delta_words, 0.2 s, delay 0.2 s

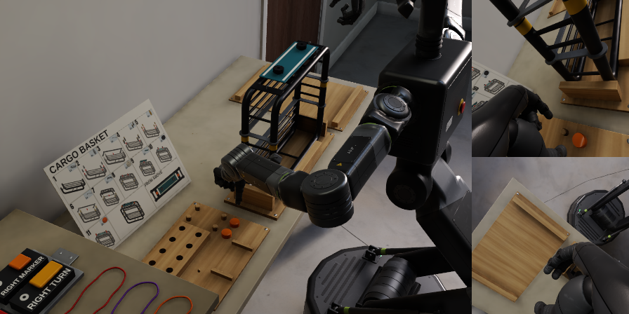R 349 788 1872, -70 61 37, 54 79 -29, 41, tips 15 19 124, 24 75 125, 6 75 125, -10 40 66, -21 39 60. L 0 1061 1234, 0 100 0, 25 0 -97, 27, tips 16 -18 124, 15 -76 125, 7 -44 74, -10 -40 66, -22 -39 60. Base. Camera 1180, 0 60 80, 100 0 0

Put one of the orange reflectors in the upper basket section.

R right 0 tipaway 0 open 1t500499500i500500501m500501500r500500500l500500500 L left 2 down 61 cw 2 close 1t501501500i500499500m500500500r500500500l500500500
